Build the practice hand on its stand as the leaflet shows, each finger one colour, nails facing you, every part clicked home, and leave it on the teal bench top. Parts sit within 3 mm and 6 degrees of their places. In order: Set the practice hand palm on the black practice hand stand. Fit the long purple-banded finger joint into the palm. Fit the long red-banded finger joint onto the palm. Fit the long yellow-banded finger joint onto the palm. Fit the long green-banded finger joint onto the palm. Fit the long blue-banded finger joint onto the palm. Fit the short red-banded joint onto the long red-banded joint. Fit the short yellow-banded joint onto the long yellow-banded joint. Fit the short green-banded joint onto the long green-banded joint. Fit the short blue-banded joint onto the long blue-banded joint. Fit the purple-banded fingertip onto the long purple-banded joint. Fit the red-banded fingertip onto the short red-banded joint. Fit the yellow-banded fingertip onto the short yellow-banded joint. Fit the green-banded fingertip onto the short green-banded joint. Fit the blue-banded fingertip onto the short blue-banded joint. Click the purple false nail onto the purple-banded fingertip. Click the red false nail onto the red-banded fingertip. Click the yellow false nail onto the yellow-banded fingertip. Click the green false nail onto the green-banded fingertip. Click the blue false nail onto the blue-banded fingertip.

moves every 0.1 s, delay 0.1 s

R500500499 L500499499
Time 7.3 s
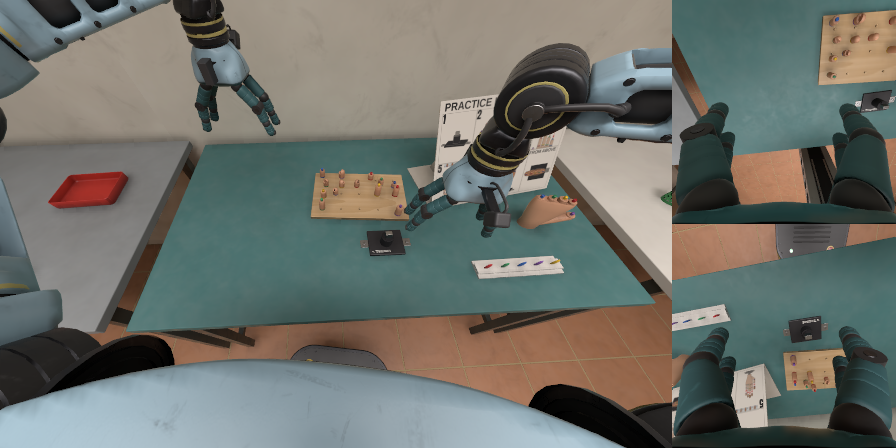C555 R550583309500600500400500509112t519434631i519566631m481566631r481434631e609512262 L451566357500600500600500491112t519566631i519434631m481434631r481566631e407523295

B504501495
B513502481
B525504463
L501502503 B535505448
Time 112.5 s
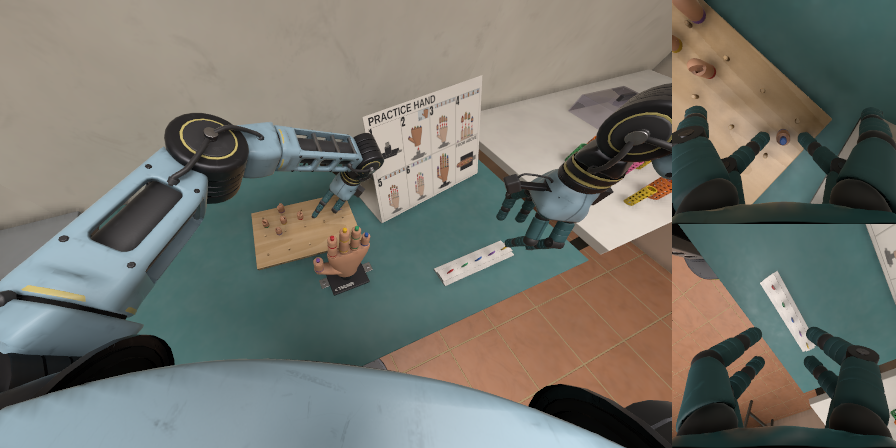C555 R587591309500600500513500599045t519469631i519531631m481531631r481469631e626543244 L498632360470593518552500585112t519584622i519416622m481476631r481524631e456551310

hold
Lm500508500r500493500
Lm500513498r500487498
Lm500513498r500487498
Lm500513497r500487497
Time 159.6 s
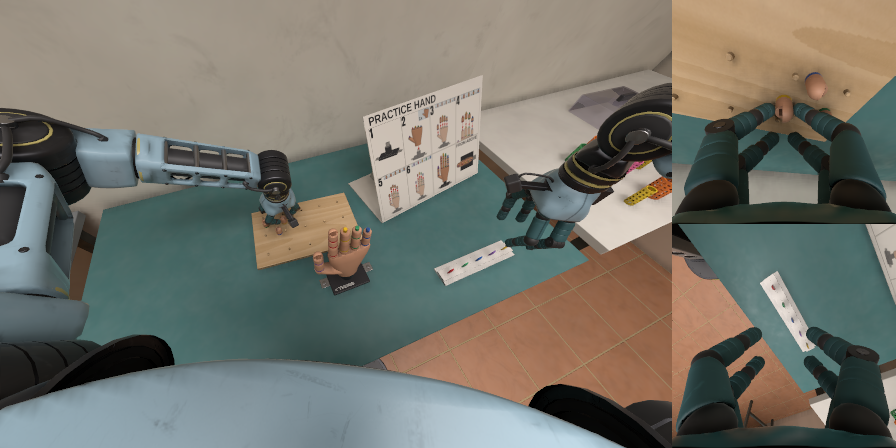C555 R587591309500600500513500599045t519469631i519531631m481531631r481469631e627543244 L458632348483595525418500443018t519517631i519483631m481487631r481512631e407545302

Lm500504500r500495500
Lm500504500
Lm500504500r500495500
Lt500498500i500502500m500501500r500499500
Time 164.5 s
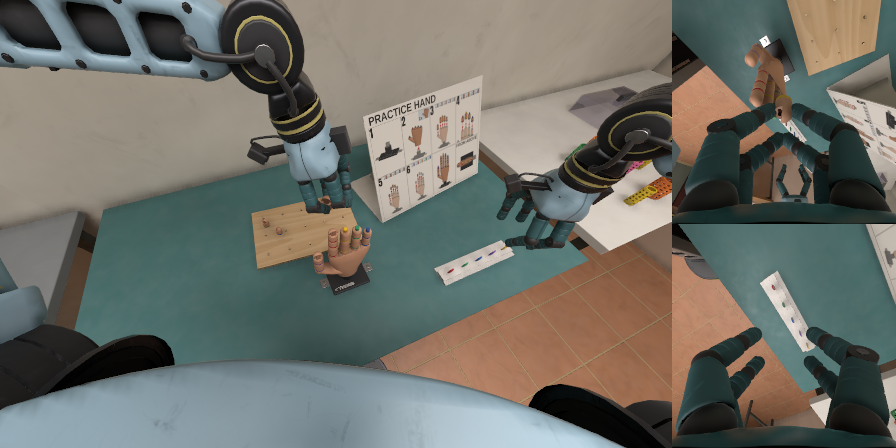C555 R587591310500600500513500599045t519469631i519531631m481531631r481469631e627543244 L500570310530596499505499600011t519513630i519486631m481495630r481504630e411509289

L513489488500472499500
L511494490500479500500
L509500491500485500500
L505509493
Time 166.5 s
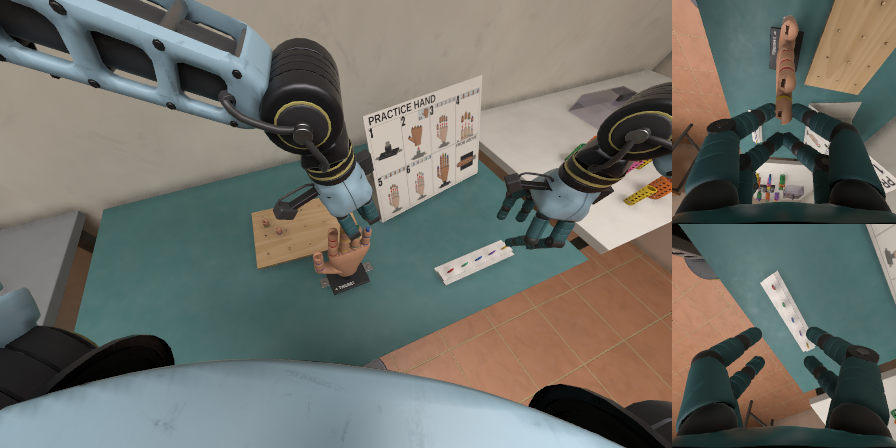C555 R587591310500600500513500599045t519469631i519531631m481531631r481469631e627543245 L508577306527596513453502588011t519513630i519486630m481495630r481504630e422498285

L499509500
L499506499500500499500
L499505499
L499502500
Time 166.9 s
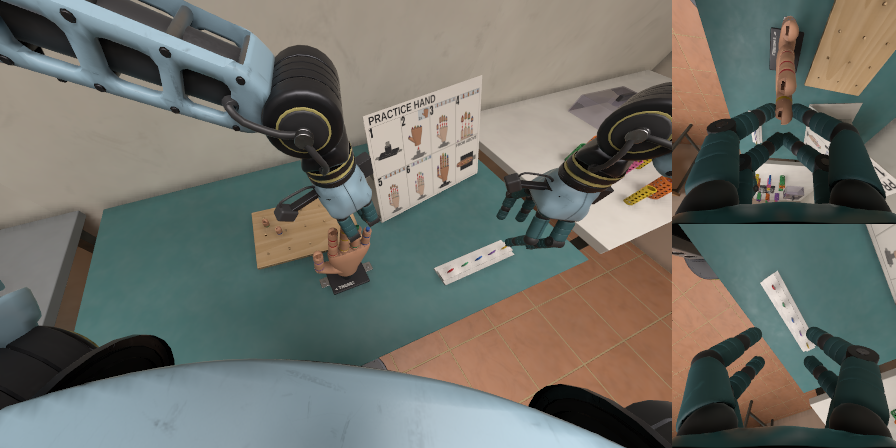C555 R587591310500600500513500599045t519469631i519531631m481531631r481469631e627543245 L508578306527596512453502588011t519513630i519486630m481495630r481504630e423499285

L499499500
hold
hold
L499500499
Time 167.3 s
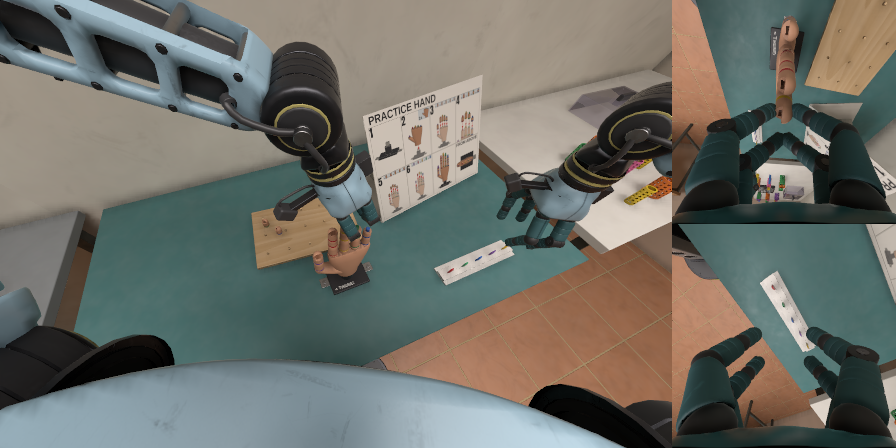C555 R587591310500600500513500599045t519469631i519531631m481531631r481469631e627542245 L508578306527595512453502588011t519513630i519486630m481495630r481504630e422499285

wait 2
Lt500488495i500522489m500519489r500481489
Lt499500500i500501500m500499500r500499500
Lt500502500i500498500m500498500r500502500
Lt500504500i500496500m500496500r500504500
Lt500510500i500490500m500486500r500516500
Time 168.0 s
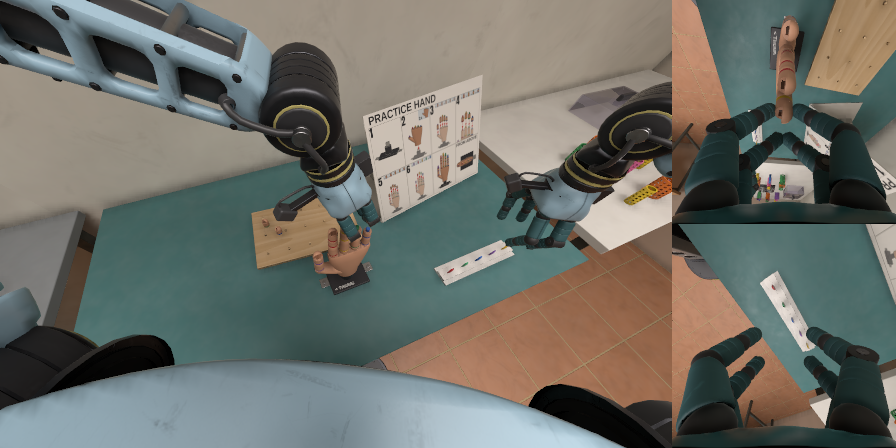C555 R587591310500600500513500599045t519469631i519531631m481531631r481469631e627542245 L508578306527595512453502588015t518516630i519484631m481492630r481506631e422499285

Lt500512500i500488500m500485500r500517500
Lt500506500i500493500
Lt500501500i500499500m500493500r500508500
Lt500498500
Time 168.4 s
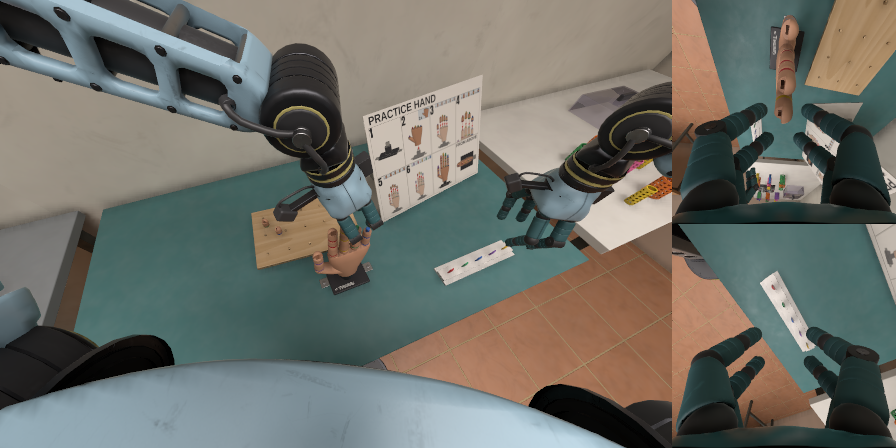C555 R587591310500600500513500599045t519469631i519531631m481531631r481469631e627542244 L508578306527595512453502588036t519526630i519474631m481479630r481521631e422499285

Lt500499501
hold
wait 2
L498488499
L496477500500501501500
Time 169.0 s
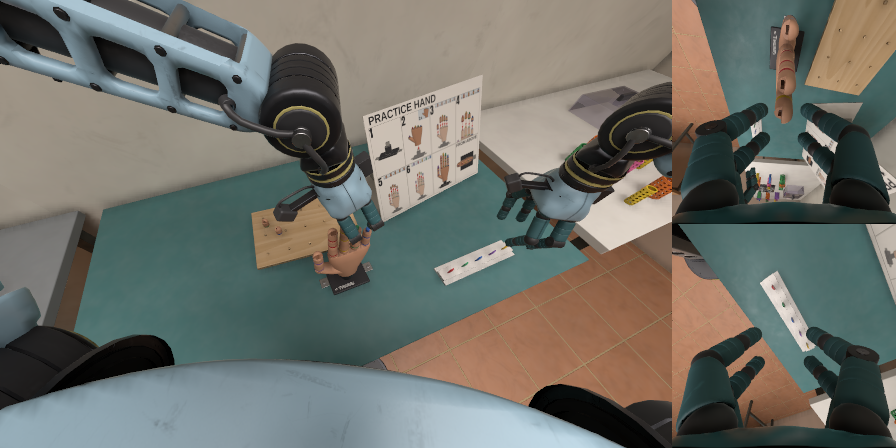C555 R587591310500600500513500599045t519469631i519531631m481531631r481469631e627542244 L508578306527595512453502588033t519525631i519476631m481476631r481524631e422499285

L487470506499504502500
L475471513498508504500
L460483523498512507500
L448497529498515510500
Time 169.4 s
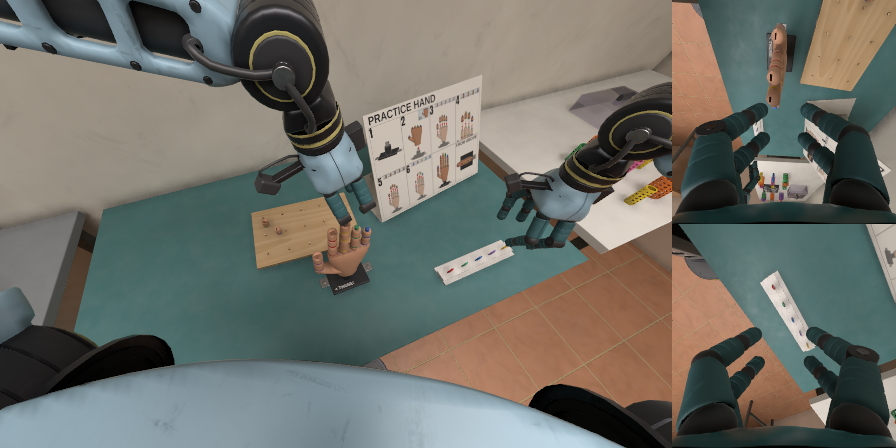C555 R587591310500600500513500599045t519469631i519531631m481531631r481469631e626543245 L502568309525596510458502591033t519525631i519476631m481476631r481524631e417500284

L442515533498518512500e476521506
L441529533498520514500e482521508
L444542532498522515500e489521512
L448549531499523516500e494521514
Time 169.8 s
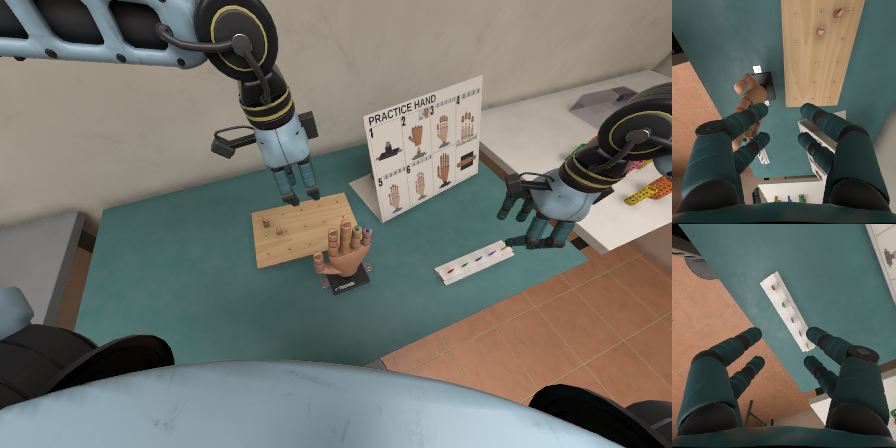C555 R587591310500600500513500599045t519469631i519531631m481531631r481469631e627543244 L482574320513599503479500598033t519525631i519476631m481476631r481524631e408507285

L450553530500524516500e495527518
L451555529501524516500e494531518
L451555528502523515500e492537517
L452555527503522515500e490540514
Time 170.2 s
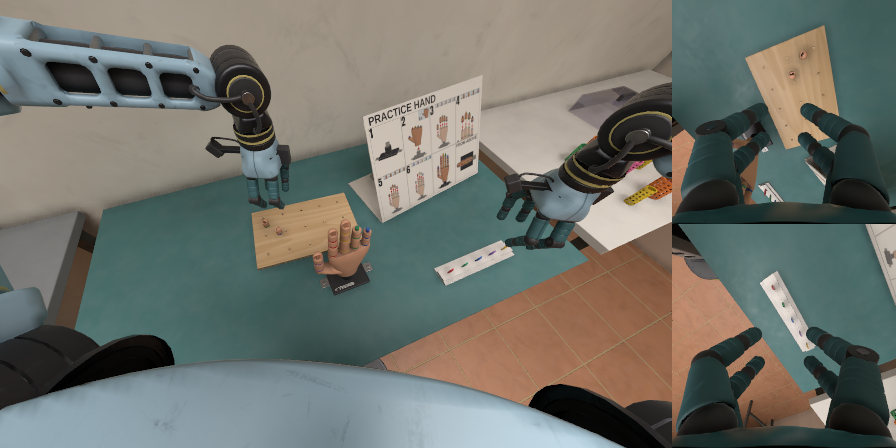C555 R587591310500600500513500599045t519469631i519531631m481531631r481469631e627543244 L464593331495600500509500600033t519525631i519476631m481476631r481524631e404517290

L455554525504521513500e491538511
L460553522504518512500e492536509
L469549517504515509500e495530507
L477543512504511507500e497527506
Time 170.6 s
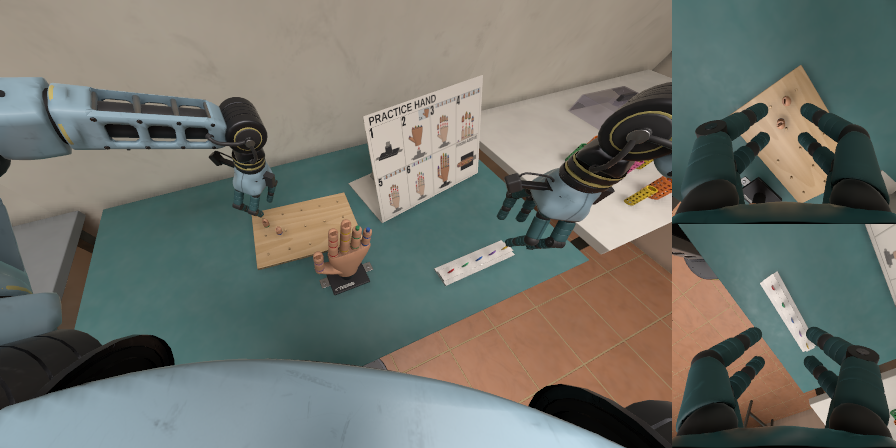C555 R587591309500600500513500599045t519469631i519531631m481531631r481469631e627543244 L449612340481598506532501595033t519525631i519476631m481476631r481524631e401530294

L487535507e499524505
L494526502e500519504
L498516500
hold
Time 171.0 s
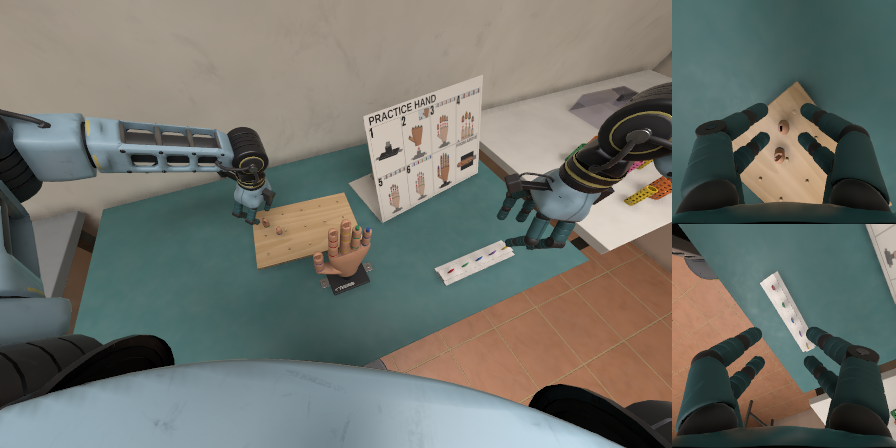C555 R587591309500600500513500599045t519469631i519531631m481531631r481469631e627543244 L444623343477597509539500592033t519525631i519476631m481476631r481524631e400538296

hold
hold
Lt500509500i500490500m500499500r500501500
Lt500527500i500482501
Lt500526501i500482501
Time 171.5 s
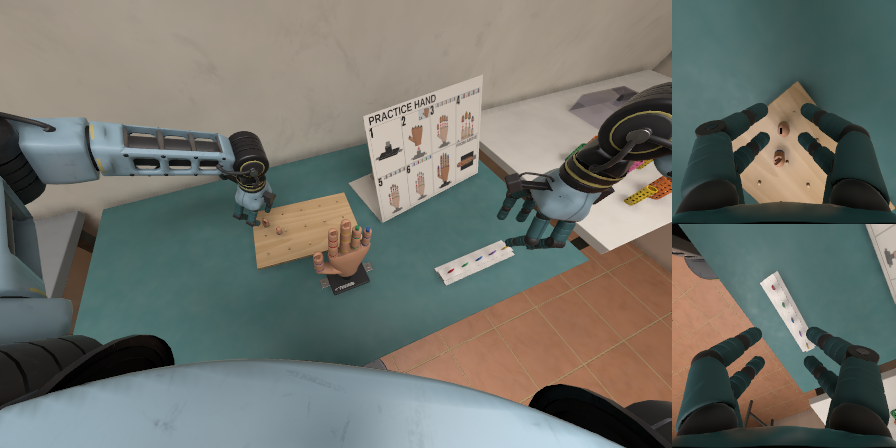C555 R587591310500600500513500599045t519469631i519531631m481531631r481469631e627543244 L444624343477597510539500592036t519526631i519474631m481476631r481524631e400540296

Lt500527498i500482499
Lt500524495i500482498
Lt500521494i500482497
Lt500517495i500486498
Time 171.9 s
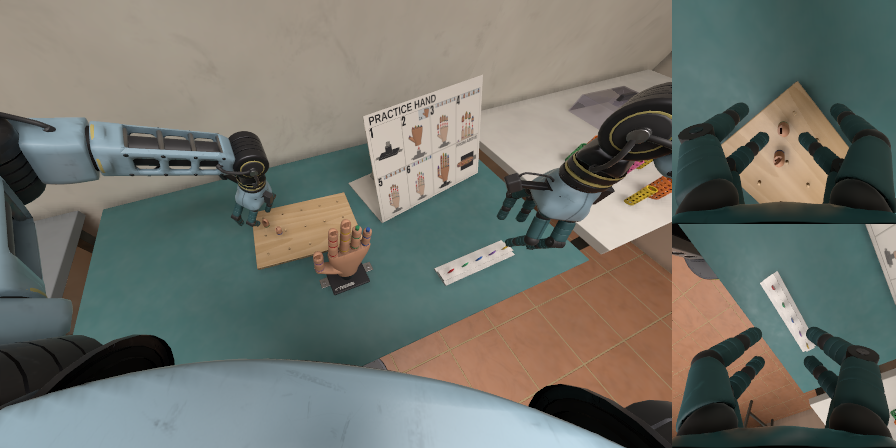C555 R587591310500600500513500599045t519469631i519531631m481531631r481469631e627542244 L444624343477597510539500592092t519561630i519453631m481475631r481525631e400540296

Lt500513495i500489498
Lt500511495i500492498
Li500493498
Li500494499
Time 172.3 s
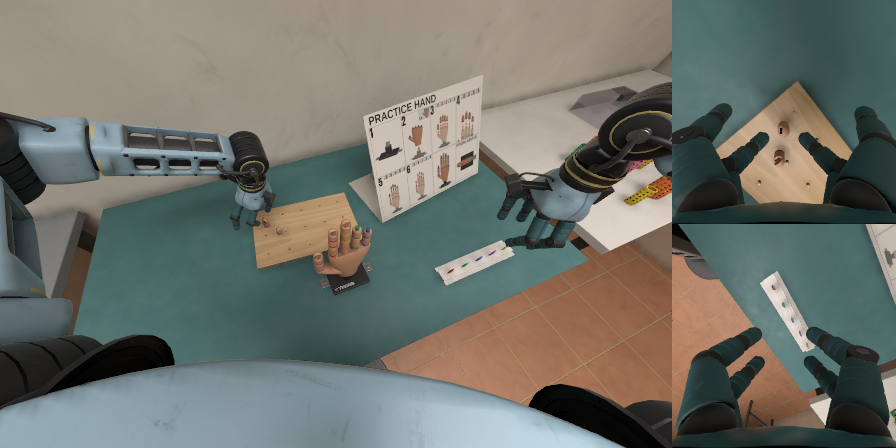C555 R587591310500600500513500599045t519469631i519531631m481531631r481469631e627542244 L444624343477597510539500592112t519580624i519438629m481475631r481525631e400540296

Li500495499
Li500495499
L499500499i500495499
L499506499i500495499
L499512499500499500500i500495499
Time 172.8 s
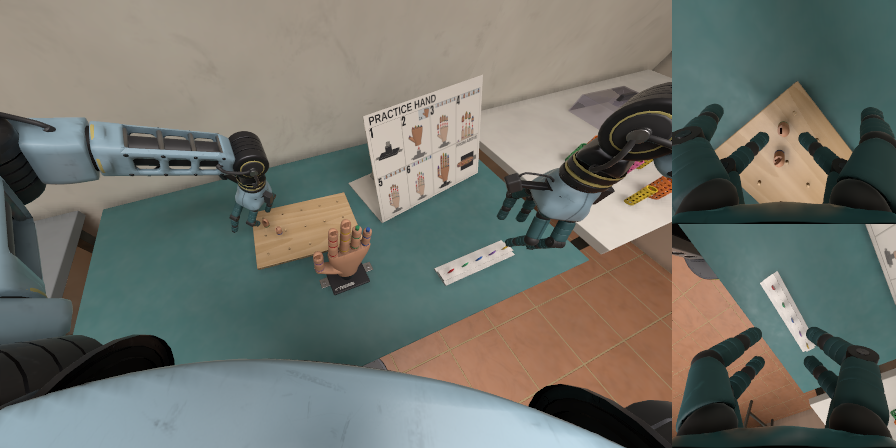C555 R587591310500600500513500599045t519469631i519531631m481531631r481469631e627543244 L444624343477597510539500592112t519584622i519430627m481475631r481525631e400540296

L500514499i500495499
L500512499i500495498
L500510499i500494497
L499509499i500493497
